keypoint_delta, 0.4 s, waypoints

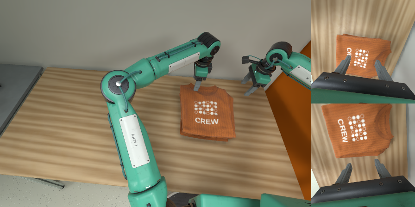R 442 608 513, -13 99 2, 10 -1 99, 65. L 198 588 528, 1 100 0, 11 0 99, 70. Base. Camera 884, 1 83 56, 100 -1 0

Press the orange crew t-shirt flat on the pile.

R624600512394457509393458509 L501500500 B500500500
